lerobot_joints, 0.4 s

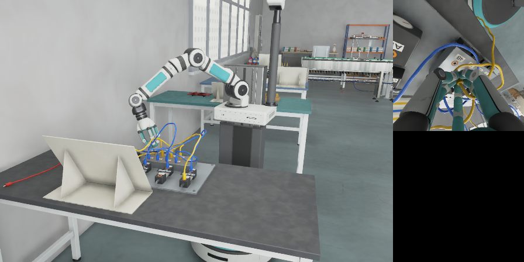R joints 37 50 77 23 68 -134, 581 -281 921, 3 42 -91, 8 90 42, 10, tips 0 -11 145, 11 -4 147, 10 11 146, -9 11 146, -10 -4 146. Torso joints 704. Base. Camera 1980 644 1499, -86 -41 -29, -43 90 1
{"j1.pos": 37.1, "j2.pos": 50.4, "j3.pos": 77.2, "j4.pos": 22.6, "j5.pos": 68.2, "j6.pos": -133.6, "grip.pos": 6, "thumb_x.pos": 0.0, "thumb_y.pos": -10.6, "thumb_z.pos": 145.0, "index_x.pos": 11.4, "index_y.pos": -3.7, "index_z.pos": 146.8, "middle_x.pos": 9.5, "middle_y.pos": 11.1, "middle_z.pos": 145.8, "ring_x.pos": -9.0, "ring_y.pos": 10.6, "ring_z.pos": 146.0, "little_x.pos": -10.3, "little_y.pos": -3.7, "little_z.pos": 146.3, "t1.pos": 703.8, "forward.pos": 0.0, "left.pos": 0.0, "turn_left.pos": 0.0}

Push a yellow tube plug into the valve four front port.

{"j1.pos": 37.1, "j2.pos": 50.4, "j3.pos": 77.2, "j4.pos": 22.6, "j5.pos": 68.2, "j6.pos": -133.6, "grip.pos": 11, "thumb_x.pos": 0.0, "thumb_y.pos": 10.8, "thumb_z.pos": 129.6, "index_x.pos": -21.9, "index_y.pos": 7.4, "index_z.pos": 117.7, "middle_x.pos": -11.0, "middle_y.pos": -15.6, "middle_z.pos": 119.9, "ring_x.pos": 12.3, "ring_y.pos": -16.8, "ring_z.pos": 119.1, "little_x.pos": 21.3, "little_y.pos": 6.7, "little_z.pos": 118.6, "t1.pos": 703.8, "forward.pos": 0.1, "left.pos": 0.0, "turn_left.pos": 0.0}
